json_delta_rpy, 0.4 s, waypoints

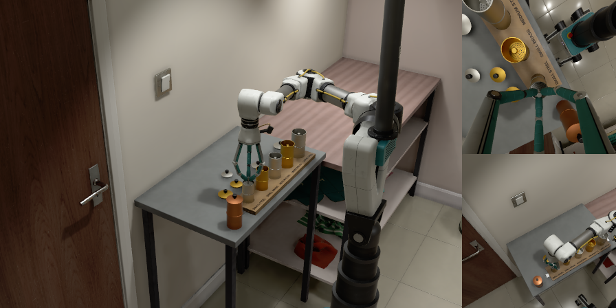R 439 -1 115, -2 4 -100, -45 89 4, 6, tips 0 -9 198, 8 5 199, -8 5 198. Base. Camera -365 1523 1223, 43 -75 -51, -87 -50 0

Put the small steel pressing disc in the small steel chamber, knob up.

{"arm": {"position": {"x": -0.3, "y": 0.0, "z": -13.0}, "grip": 0.01, "thumb": {"thumb_x": 0.0, "thumb_y": 11.5, "thumb_z": -4.3}, "index": {"index_x": -17.1, "index_y": -10.7, "index_z": -8.0}, "middle": {"middle_x": 17.7, "middle_y": -9.0, "middle_z": -7.8}}, "base": {"forward": 0.1, "left": 0.1, "turn_left": 0.0}}
